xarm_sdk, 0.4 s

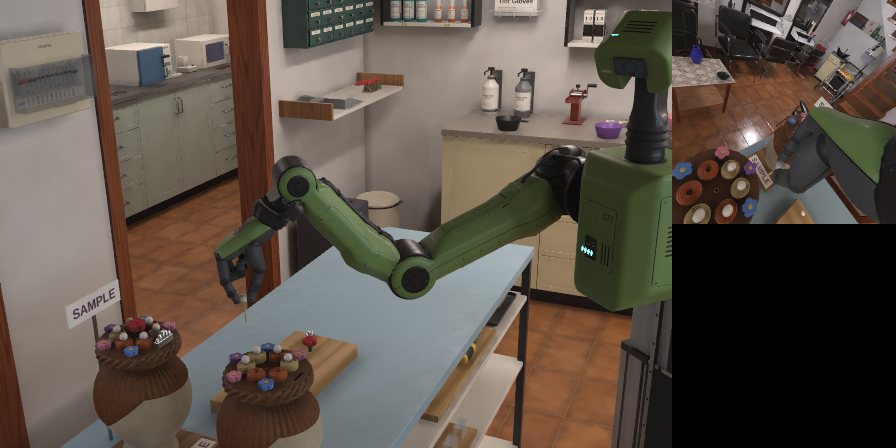R 686 -230 1162, -1 7 -100, 95 -30 -3, 3, tips 15 33 124, 16 56 125, 7 45 63, -10 43 56. Base. Camera 979 1012 1734, -33 -88 -33, -93 36 -3
arm.set_servo_cartesian([685.5, -229.5, 1161.7, -178.1, -3.8, 72.4])
arm.set_gripper_position(26)
arm.move_thumb(15.2, 32.9, 123.8)
arm.move_index(16.3, 56.2, 125.2)
arm.move_middle(6.5, 45.4, 62.6)
arm.move_ring(-9.8, 42.9, 55.8)
base.move(0.0, 0.0, 0.0)

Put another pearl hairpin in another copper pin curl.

arm.set_servo_cartesian([709.9, -131.4, 1138.4, -180.9, -0.7, 92.3])
arm.set_gripper_position(5)
arm.move_thumb(16.1, 43.6, 120.5)
arm.move_index(18.1, 46.5, 121.9)
arm.move_middle(6.5, 45.4, 62.5)
arm.move_ring(-9.8, 43.0, 55.8)
